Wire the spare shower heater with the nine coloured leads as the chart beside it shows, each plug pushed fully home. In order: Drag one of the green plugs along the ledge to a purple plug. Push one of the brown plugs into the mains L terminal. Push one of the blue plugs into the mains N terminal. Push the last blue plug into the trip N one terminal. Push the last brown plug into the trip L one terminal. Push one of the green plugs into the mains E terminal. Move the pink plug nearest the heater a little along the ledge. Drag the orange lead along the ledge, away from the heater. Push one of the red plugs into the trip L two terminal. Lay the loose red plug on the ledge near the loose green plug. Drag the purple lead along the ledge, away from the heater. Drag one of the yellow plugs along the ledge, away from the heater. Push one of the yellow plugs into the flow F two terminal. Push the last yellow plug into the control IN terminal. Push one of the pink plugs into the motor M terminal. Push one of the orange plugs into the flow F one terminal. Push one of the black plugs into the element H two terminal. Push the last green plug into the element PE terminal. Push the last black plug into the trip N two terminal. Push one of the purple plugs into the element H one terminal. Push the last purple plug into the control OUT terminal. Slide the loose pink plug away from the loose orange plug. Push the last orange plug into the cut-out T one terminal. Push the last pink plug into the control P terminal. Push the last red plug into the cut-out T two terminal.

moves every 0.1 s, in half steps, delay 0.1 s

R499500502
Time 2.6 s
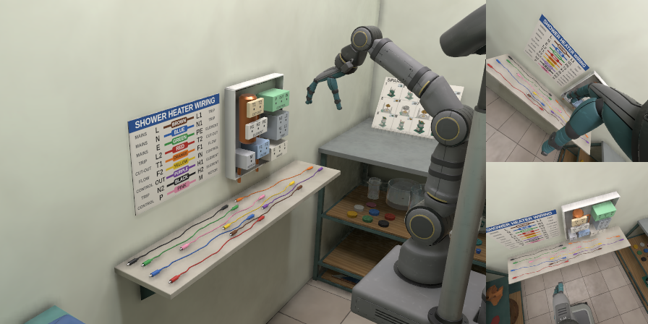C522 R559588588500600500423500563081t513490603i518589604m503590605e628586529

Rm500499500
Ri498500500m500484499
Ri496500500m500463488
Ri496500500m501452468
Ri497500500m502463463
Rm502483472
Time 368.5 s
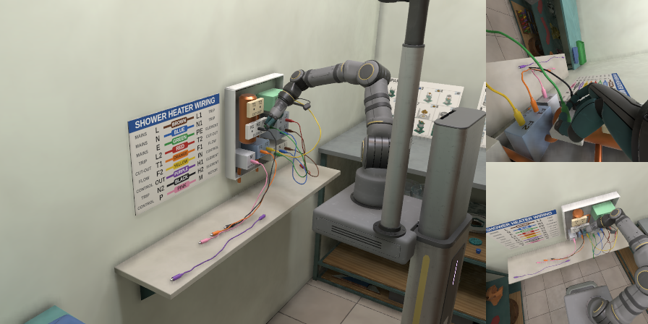C522 R525639687455587522456500410001t518530590i516548591m505538553e607581647

hold
hold
R489500508500498500500
hold
hold
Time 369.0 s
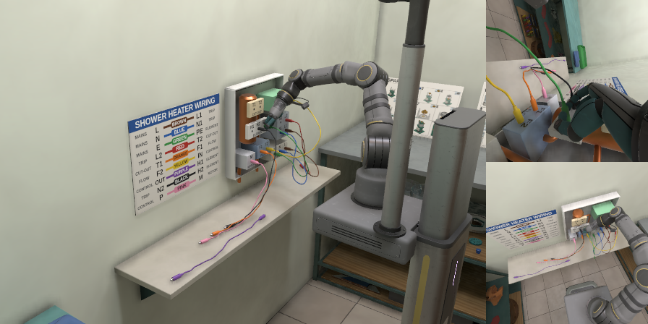C522 R524639688454587520460500409000t518530590i516548591m505538553e606583648

hold
hold
R497500501t498512494i502487493
R499500502t499504498i500496498
Rt500499500i500501500
R499498502t500499500
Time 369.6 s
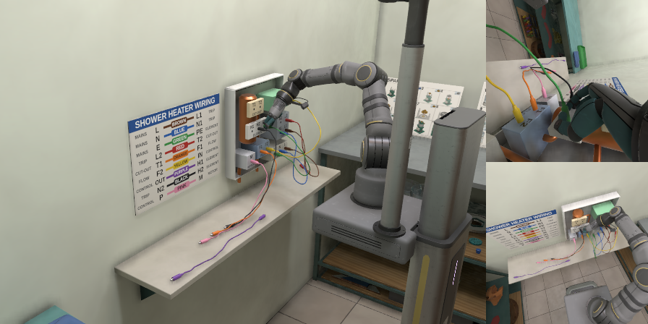C522 R524638688454587520460500408001t518530590i515549591m505538553e606583648

R502492501t500498500i500502500
R505484498t500497500i500502500
R512472495
R514466494t500499500
R512472495t499500500i500502500m500499504
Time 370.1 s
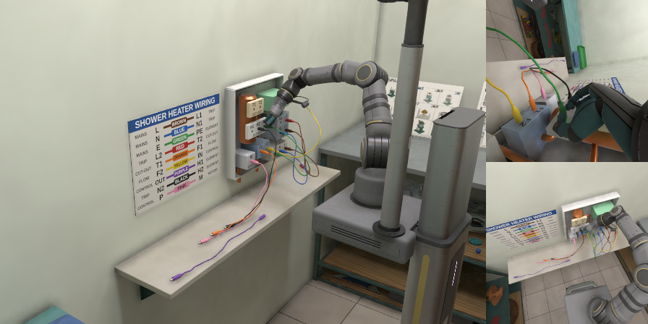C522 R525636688454587520460500409006t518526590i516552591m505538553e607581646

Rt497500500m500498506
Rt497499500i499501500m500499507
Rm500500506
hold
hold
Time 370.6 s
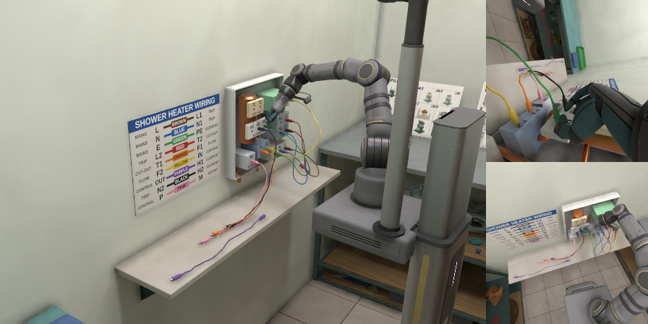C522 R526633687454587520460500409007t515526590i515553591m506537560e608580645

R498488490500508496500t499505500i500495500m500500502
R497478479501516489500
R492472467501528485500i501495500
R487476458499536479500i501495500
R480484454497542479500t500502500i500495500
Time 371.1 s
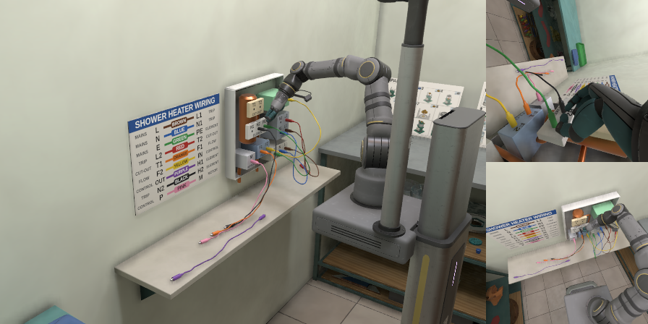C522 R526630684461589524451503413000t514530590i515548592m506537563e607575639

R478492451495544478500i500495500
R476498450495546478500t500503501i500496500
R476504450495548479500t500504500
R476510450494548481500t500504500
R476516450493550483500t500500499i500499499
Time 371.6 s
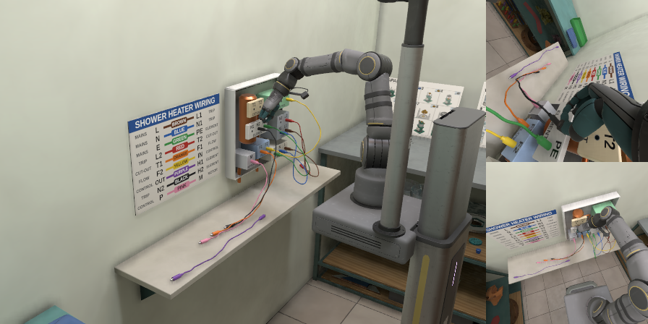C522 R522629674484594530428510431000t514533591i516543592m506537563e603569626

R475522452489550486500t501502499i501496498m500500498
R475526452488550488500m500500497
R476530454487550489500i501497498
R476534454489550490500t500502499m500500497
R476538454488550492500
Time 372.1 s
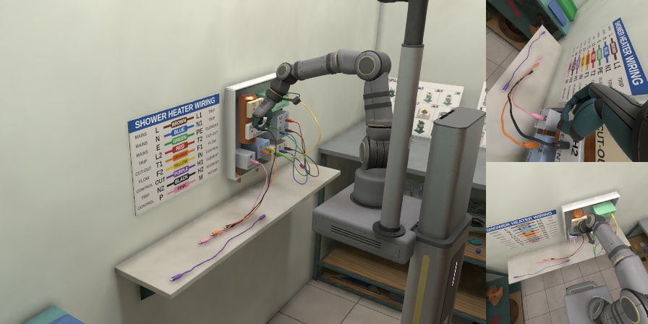C522 R518634665503597526410514458000t515533591i517542592m506537560e600567620

R476542454487550494500m500500498
R475544456487550496500
R474548458486550497500
R475550461485552499500i500498499
R477552462486552502500
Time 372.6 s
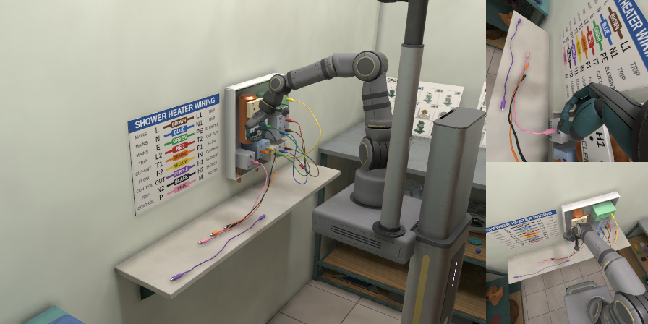C522 R514643656514598515402516489000t514533590i517542591m506537558e597567618

R478554462485552504500
R476556463484550505500
R478558464483550507500
R478562467482548509500i500499499
R480562468481548511500
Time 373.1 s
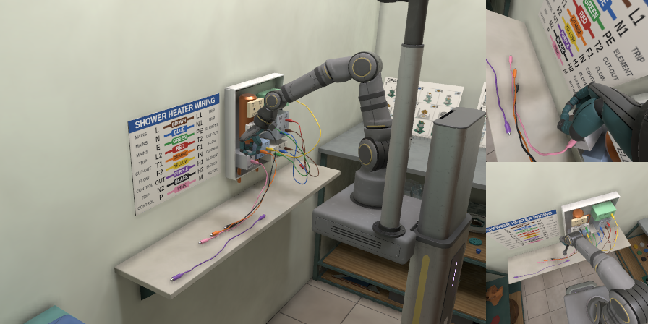C522 R509654648514599499403514522000t514533590i516542592m506537558e593568619

R482564469480548513500
R484566470479546516500
R485566472478544518500
R487568473477542520500
R490568475475542523500t500501499
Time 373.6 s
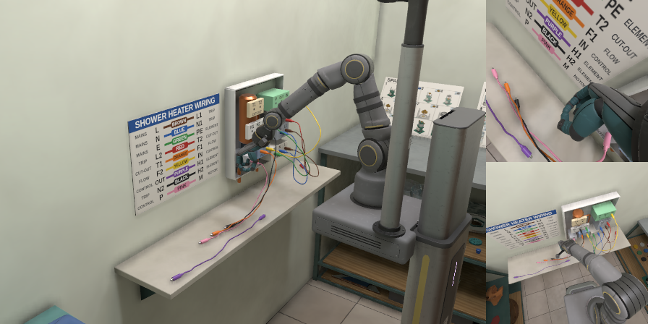C522 R505667641502598482414510549000t514533590i516543592m506537558e586570620

R492570476476540526500
R495570478475538528500
R499570479476536530500
R502570483477534533500
R504572484476530535500
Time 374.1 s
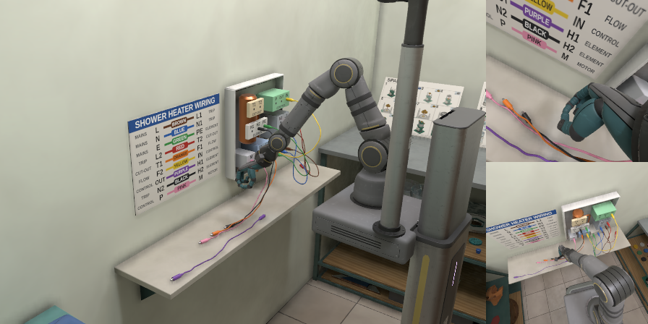C522 R503681636478592468428506569000t514533590i516543591m506537558e579575623

R505572485477528538500e455554556
R507570486480524537500
R507566486481520533500
R504562488486516529500
R501556489488512523500
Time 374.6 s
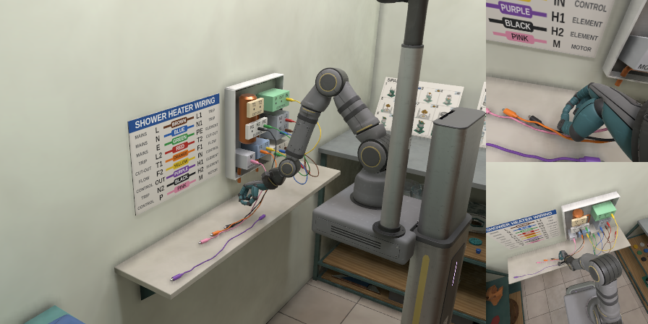C522 R503694632452579462440502580000t514533590i516543591m506537558e570586634

R499540493
Rt501502499i501498499
hold
hold
Ri500498499
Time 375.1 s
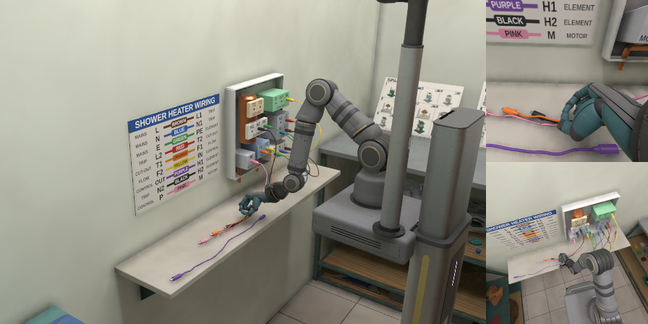C522 R503700631444573461443500582000t515533590i517542591m506537558e566593638

hold
R500500500
R495498497t500499500i500502500m500500501
R488498492500502500500t500492502i499509500m500500503
R481496488500504500500t499489500i498514500m500500504
R477498484500506500500t500490500m500500504
R474500480
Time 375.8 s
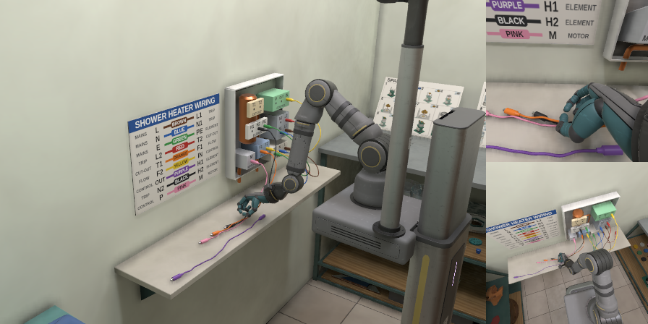C522 R501700630444573462444500583006t514526591i515552591m506536561e565593636

R474502476500504500500t500498500
R477506475
R478508476
R480512477
R481512475
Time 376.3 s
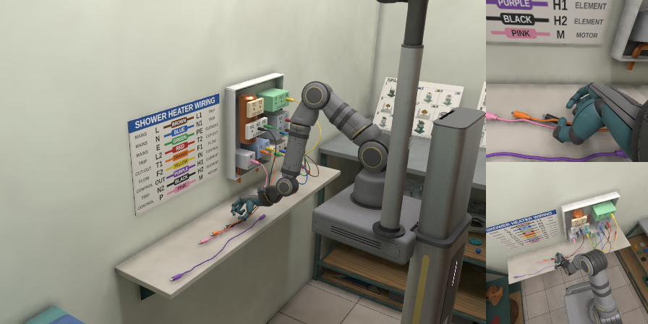C522 R496701625443573463446500584012t514522590i515557592m506537563e561595633

R482512478
R485508481
R490506488
hold
hold
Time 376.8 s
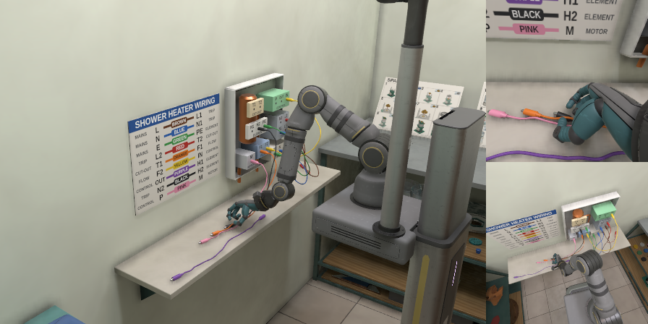C522 R493703621443573463446500584012t514522590i515557592m506537563e558597632

hold
hold
R500504500
R501510498
R504514497
R505514494
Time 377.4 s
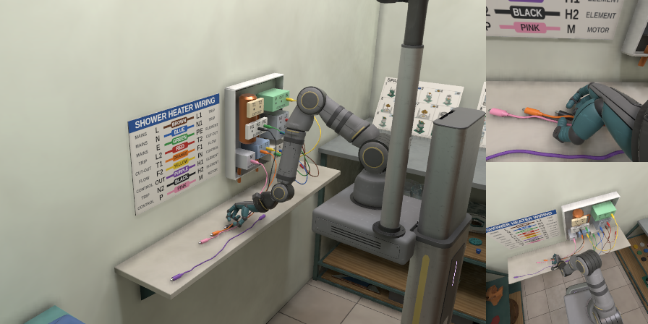C522 R493704621443573463446500584012t514522590i515557592m506537563e558598632

R510510489
R512504486
R512504484
R511506483
R511510483
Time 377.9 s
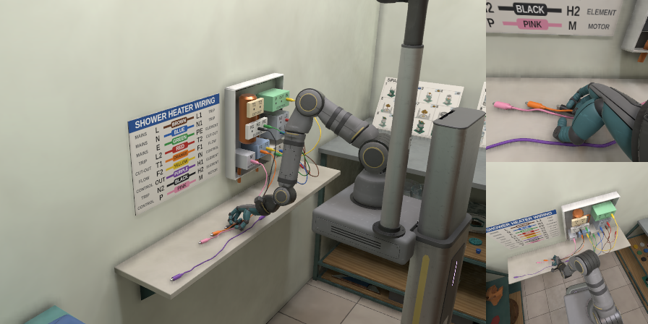C522 R494706618443573463446499584012t514522590i515556591m506537563e557599631

R512510484
R512512484i499501501
R511510487
R508506488
R506504492i498503502
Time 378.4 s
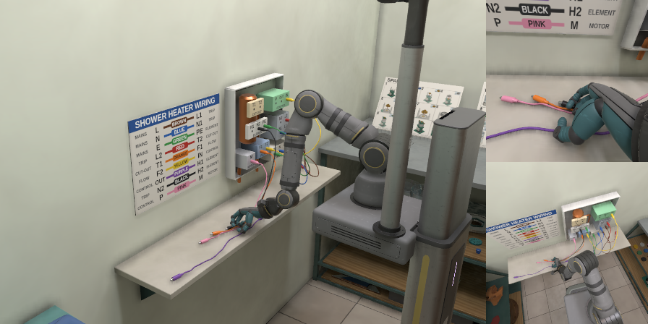C522 R496706615442573464446499584011t514522590i515555591m506537563e556600630

R504494497
R499486502
R495480511
R491476518
R492480516i500499499
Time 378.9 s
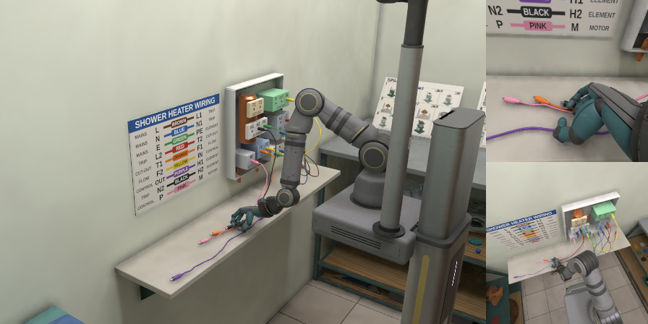C522 R496704616443573463446500584013t514522590i514558592m506537563e557598630

hold
hold
hold
hold
R493494514500492500500
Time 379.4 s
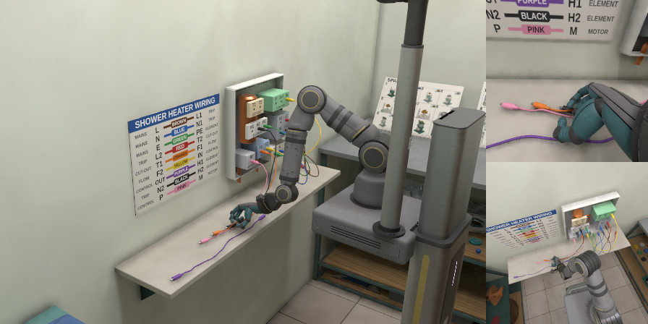C522 R495703617443573463446500584012t514522590i514557592m506537563e558597630

R486490529500486500500
R479488543500486500500
R475492546
R471498544
R475508537
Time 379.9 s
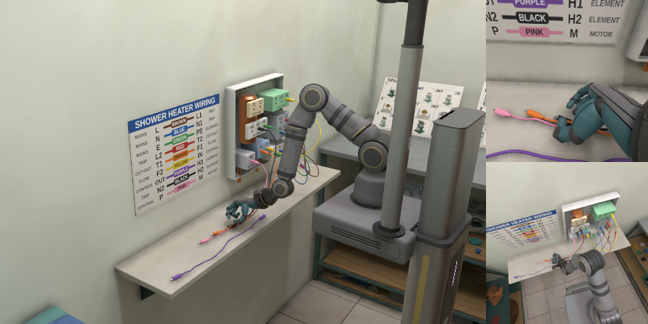C522 R491701623445573460440500580012t514522590i514557592m506537563e560596634

R481516529
R489522517
R497520505
R504516497
R509510491
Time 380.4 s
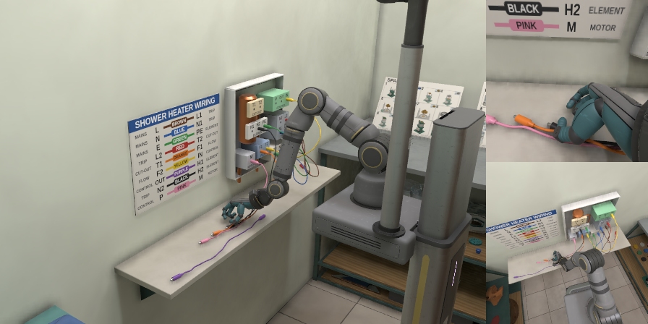C522 R489705626445573459440500580012t514522590i514557592m506537563e559600636

R511508487
R511510487
R511512487
R509516491
R507520495
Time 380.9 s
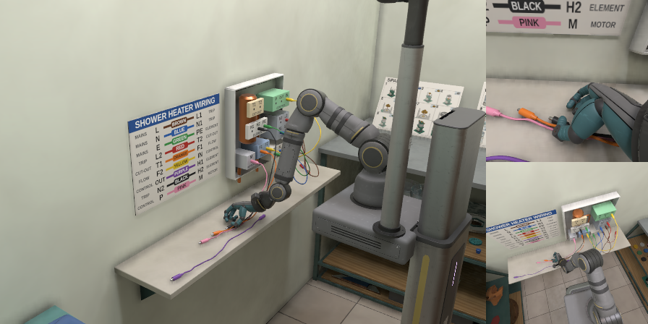C522 R491706624445573459440500580010t517524589i514557592m506537563e558601635

R505518498t497497502
Rt495497503
Rt493496504
R500514500t492495504
Rt491495504
Rt490494504
R500512500t489494504
R498504499t488494504
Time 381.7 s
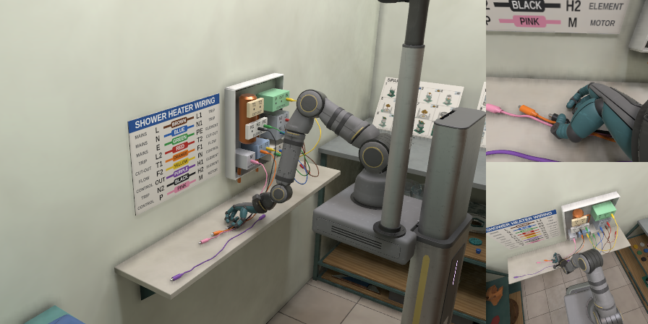C522 R491707624445573459440500580010t518524589i514557592m506537563e558601635

R497494496t487493504
R497492496t487494504
R500496496t488494503
R504502497
R504508497
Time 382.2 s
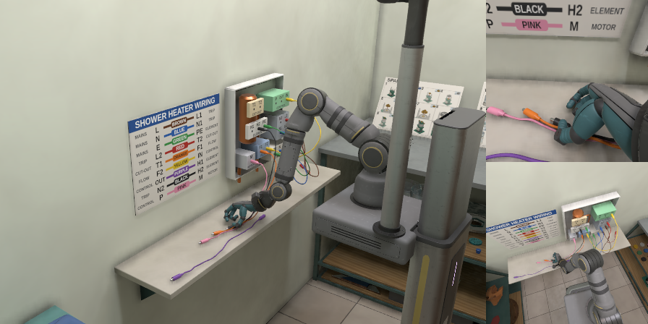C522 R491705623446574459440500580016t507519592i514557592m506537563e559600635

R504508497t502501499
R503510499t505502499
R499510502t506502499
R494506508t505501499
R491502513t504501499
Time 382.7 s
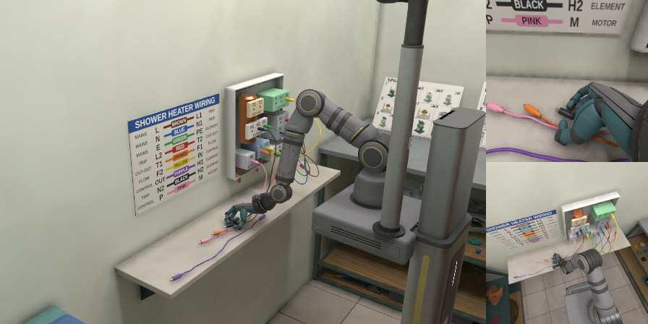C522 R491707623446573459440500580014t512521591i514557592m506537563e558601635

R489500517
R490502515t501501500
R492504512
R496508509
R497508505
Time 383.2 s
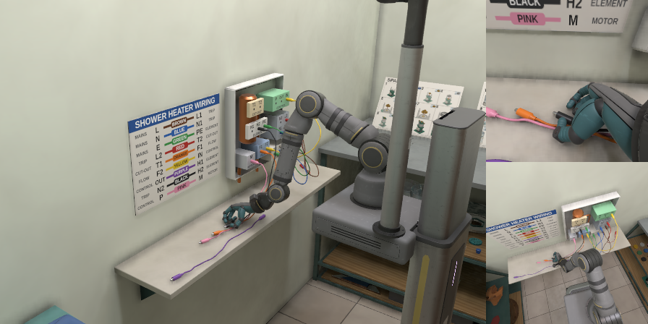C522 R489708625446573459440500580013t515522591i514557592m506537563e558602636

hold
hold
R499504502t499501500
Rt498501500
hold
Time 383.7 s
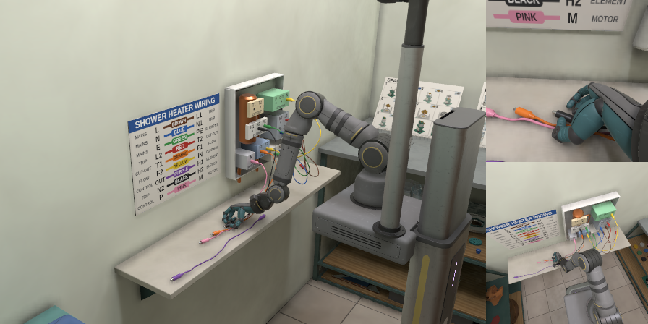C522 R489708626446573459440500580013t516521590i514557592m506537563e558603636

hold
hold
Rt499505500i501495500
hold
Rt499501500i501495500
Rt498499500i500495500
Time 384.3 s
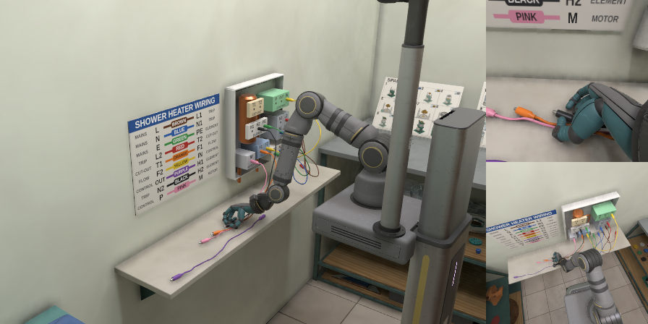C522 R489708626446573459440500580009t516523590i515553592m506537563e558603636

Ri500495500
Ri500495500
Ri501495500
Ri501495500
Ri501495500
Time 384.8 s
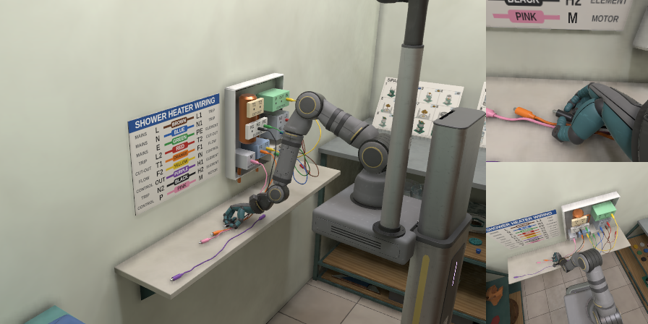C522 R489708626446573459440500580007t516522590i516546592m506537563e558603636

Ri500495499
Rt499503500i500498499
Rt499508498i501494496m500500498
Rt500513496i503490493m500500497
Rt500513495i503488492
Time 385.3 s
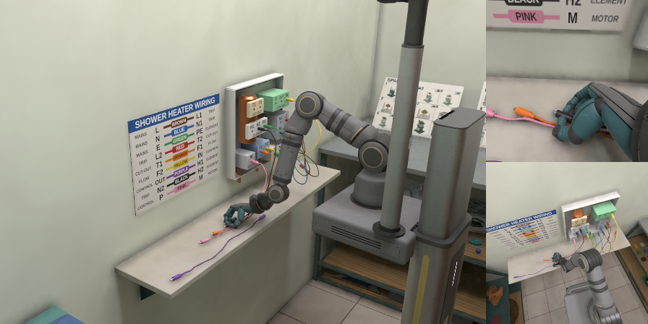C522 R489708626446573459440500580003t516524590i516544592m506537562e558603636

Rt500513494i503487491m500500497
Rt500513494m500500497
hold
Ri503486490m500500497
hold
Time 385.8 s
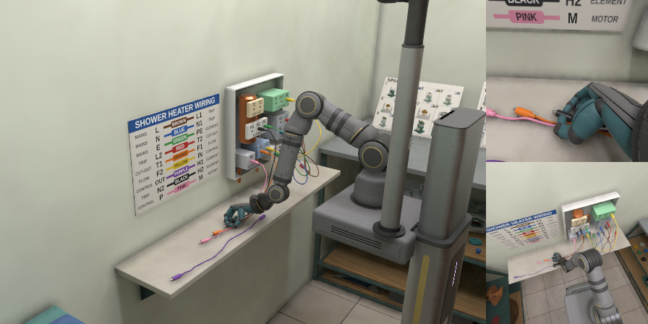C522 R489708626445573459440500580003t516525591i516544592m506537557e558603636

hold
R499496502t500513493m500500498
R499490502
R497482505
R498476508t500512494i503487491m500501498
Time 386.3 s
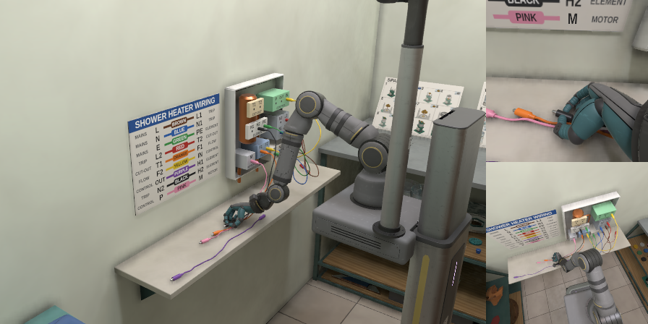C522 R489707626446573459440500580003t516525591i516544593m506537554e558602636

R499472511t500508497i502490494
R498472513t500506497i502492495
R497478510
hold
hold
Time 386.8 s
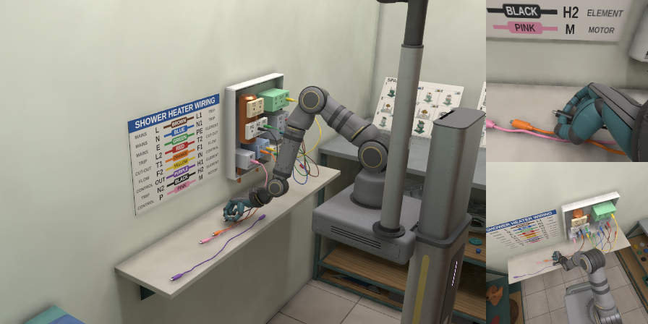C522 R489703628445573460440500580003t516525591i516544593m506538553e560598636

hold
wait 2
R501498503
R501486503
R503470504500504500500
R510450507504512502500
